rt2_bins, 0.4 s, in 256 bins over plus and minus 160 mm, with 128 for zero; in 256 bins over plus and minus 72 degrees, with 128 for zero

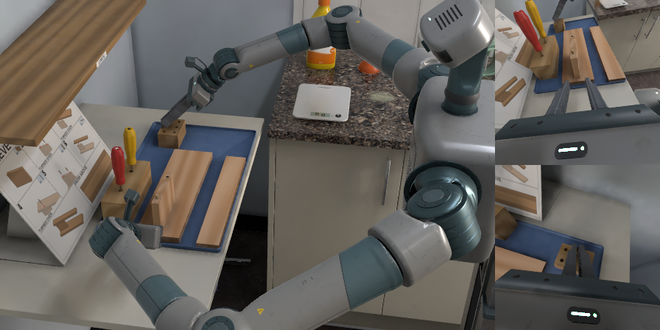R 812 -443 68, 69 15 -71, 22 -98 0, 6. L 695 58 84, 3 -82 -57, -100 -4 0, 40. Base. Camera 201 1258 1136, 17 -81 -56, -98 -21 0

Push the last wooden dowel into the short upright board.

0 126 134 157 128 128 128 255 128 128 128 128 128 128 176 128 128 128
